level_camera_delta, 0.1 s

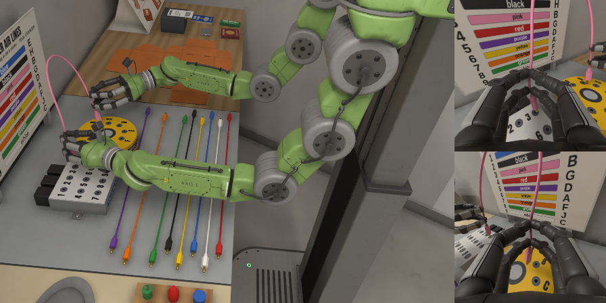R -331 696 1021, -84 15 -53, -52 8 85, 0, tips 18 -3 147, 18 7 148, -18 6 148, -18 -5 148. L -349 697 826, -83 16 54, 56 12 82, 0, tips 18 3 147, 18 -7 148, -18 -7 148, -18 7 148. Base. Camera 839, 6 64 76, 100 -9 0

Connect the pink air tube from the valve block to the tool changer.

R500500500500500500500t500522487i500468480m500471481r500529481 L500500501500500500500t500479487i500532480m500532480r500468481 B500500500
